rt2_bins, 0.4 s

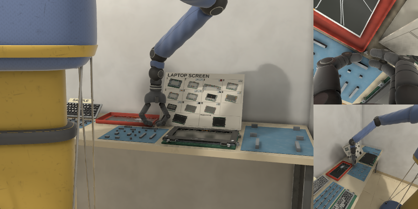R 707 -478 3, 0 4 -100, 7 -100 -4, 17, tips 0 -21 159, 15 20 161, -15 19 160. Base. Camera -1107 -268 442, 98 -12 -18, -12 -99 0

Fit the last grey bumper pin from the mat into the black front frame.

0 128 128 120 128 128 128 226 128 128 128 128 128 128 128 128 128 128 128 128
